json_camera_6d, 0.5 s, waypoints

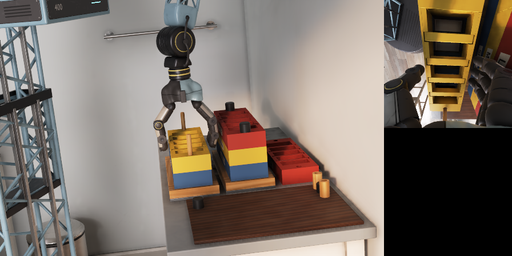R -13 34 1646, 11 97 24, 99 -13 5, 112, tips 0 -69 176, 30 66 178, 0 66 178, -30 66 178. Base. Camera 537, -9 -97 -24
{"arm": {"position": [-0.013, 0.034, 1.646], "rotation": [-0.077, -0.228, 0.971, 0.991, -0.128, 0.048], "gripper": 0.112, "thumb": [0.000, -0.069, 0.176], "index": [0.030, 0.066, 0.178], "middle": [0.000, 0.066, 0.178], "ring": [-0.030, 0.066, 0.178]}, "base": [0.000, 0.000, 0.000]}

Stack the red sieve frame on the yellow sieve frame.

{"arm": {"position": [-0.007, -0.070, 1.625], "rotation": [-0.145, -0.222, 0.964, 0.982, -0.149, 0.113], "gripper": 0.110, "thumb": [0.000, -0.067, 0.176], "index": [0.030, 0.065, 0.178], "middle": [0.000, 0.065, 0.178], "ring": [-0.030, 0.065, 0.178]}, "base": [0.000, 0.000, 0.000]}
